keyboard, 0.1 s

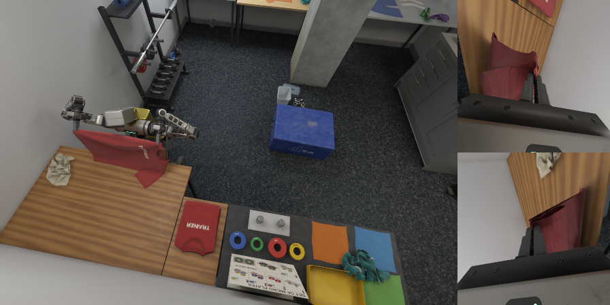R -1082 1198 845, -14 58 -80, 10 81 57, 3. L -472 1199 740, -14 58 -80, -10 -81 -57, 4. Base. Camera 2361, 2 87 49, 100 -2 0

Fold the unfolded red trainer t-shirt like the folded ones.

R> r10 x1 L> r10 z2
